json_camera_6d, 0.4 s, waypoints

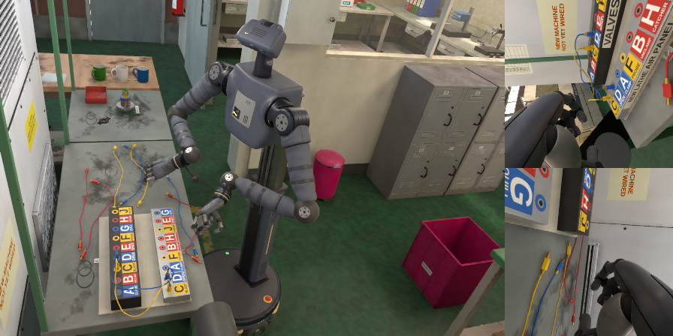R -448 37 1850, -70 20 69, -60 37 -71, 22, tips 17 21 106, 17 73 108, 6 43 74, -10 40 66, -21 39 60. L -158 249 1535, 15 96 -22, 93 -7 35, 23, tips 17 -21 107, 17 -73 107, 6 -43 74, -10 -40 66, -21 -39 60. Base. Camera 1237, 14 -82 -55
{"right": {"position": [-0.448, 0.037, 1.850], "rotation": [0.399, 0.906, 0.142, -0.595, 0.374, -0.711], "gripper": 0.022, "thumb": [0.017, 0.021, 0.106], "index": [0.017, 0.073, 0.108], "middle": [0.006, 0.043, 0.074], "ring": [-0.010, 0.040, 0.066], "little": [-0.021, 0.039, 0.060]}, "left": {"position": [-0.158, 0.249, 1.535], "rotation": [-0.327, 0.256, 0.910, 0.933, -0.067, 0.354], "gripper": 0.023, "thumb": [0.017, -0.021, 0.107], "index": [0.017, -0.073, 0.107], "middle": [0.006, -0.043, 0.074], "ring": [-0.010, -0.040, 0.066], "little": [-0.021, -0.039, 0.060]}, "base": [0.000, 0.000, 0.000]}

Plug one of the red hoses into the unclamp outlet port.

{"right": {"position": [-0.376, 0.097, 1.924], "rotation": [0.465, 0.857, 0.221, -0.567, 0.480, -0.669], "gripper": 0.022, "thumb": [0.016, 0.020, 0.106], "index": [0.016, 0.073, 0.108], "middle": [0.006, 0.043, 0.074], "ring": [-0.010, 0.040, 0.066], "little": [-0.021, 0.039, 0.060]}, "left": {"position": [-0.158, 0.250, 1.537], "rotation": [-0.322, 0.263, 0.909, 0.934, -0.069, 0.351], "gripper": 0.022, "thumb": [0.017, -0.020, 0.106], "index": [0.017, -0.073, 0.107], "middle": [0.006, -0.043, 0.074], "ring": [-0.010, -0.040, 0.066], "little": [-0.021, -0.039, 0.060]}, "base": [0.000, 0.000, 0.000]}
